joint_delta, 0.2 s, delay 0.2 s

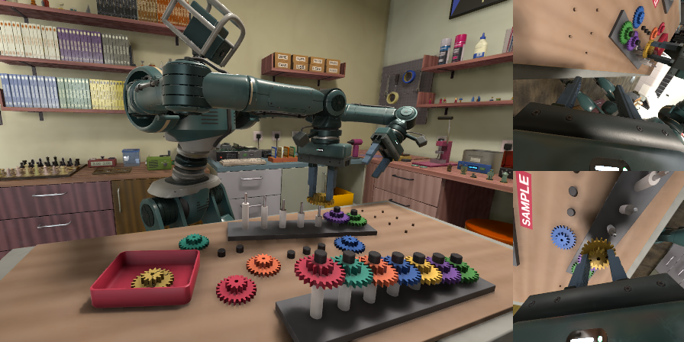R joints 91 24 -93 82 -88 87 -28, 518 -94 107, 0 0 -100, -100 8 0, 32. L joints 89 16 -103 18 141 -104 -25, 585 181 136, -33 -59 -74, -38 -64 67, 60. Torso joints 429. Base. Camera 697 -660 278, -53 82 -20, 84 55 2

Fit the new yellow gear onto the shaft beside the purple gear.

R496498498500497495502468 B500500500
